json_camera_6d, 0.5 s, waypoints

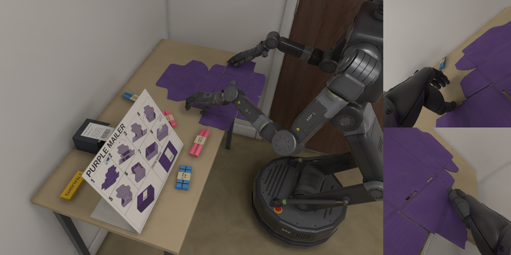R 302 -324 1725, -2 69 72, -95 -24 19, 30, tips 56 104 75, 27 143 97, 4 153 102, -18 145 97, -40 123 85. L 21 -89 1434, -36 55 75, 86 50 4, 47, tips 15 -15 125, 21 -77 126, 4 -78 125, -12 -79 122, -27 -80 109. Base. Camera 1769, 1 -70 -71
{"right": {"position": [0.302, -0.324, 1.725], "rotation": [-0.304, 0.681, -0.666, -0.952, -0.235, 0.194], "gripper": 0.030, "thumb": [0.056, 0.104, 0.075], "index": [0.027, 0.143, 0.097], "middle": [0.004, 0.153, 0.102], "ring": [-0.018, 0.145, 0.097], "little": [-0.040, 0.123, 0.085]}, "left": {"position": [0.021, -0.089, 1.434], "rotation": [0.354, -0.667, 0.656, 0.864, 0.501, 0.042], "gripper": 0.047, "thumb": [0.015, -0.015, 0.125], "index": [0.021, -0.077, 0.126], "middle": [0.004, -0.078, 0.125], "ring": [-0.012, -0.079, 0.122], "little": [-0.027, -0.080, 0.109]}, "base": [0.000, 0.000, 0.000]}

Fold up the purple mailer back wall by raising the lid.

{"right": {"position": [0.346, -0.278, 1.650], "rotation": [-0.172, 0.699, -0.694, -0.983, -0.166, 0.076], "gripper": 0.029, "thumb": [0.056, 0.104, 0.075], "index": [0.027, 0.143, 0.097], "middle": [0.004, 0.152, 0.103], "ring": [-0.017, 0.145, 0.097], "little": [-0.040, 0.122, 0.086]}, "left": {"position": [0.003, -0.131, 1.384], "rotation": [0.484, -0.823, 0.297, 0.864, 0.503, -0.017], "gripper": 0.047, "thumb": [0.015, -0.015, 0.125], "index": [0.021, -0.077, 0.125], "middle": [0.004, -0.078, 0.125], "ring": [-0.012, -0.079, 0.122], "little": [-0.027, -0.080, 0.109]}, "base": [0.000, 0.000, 0.000]}
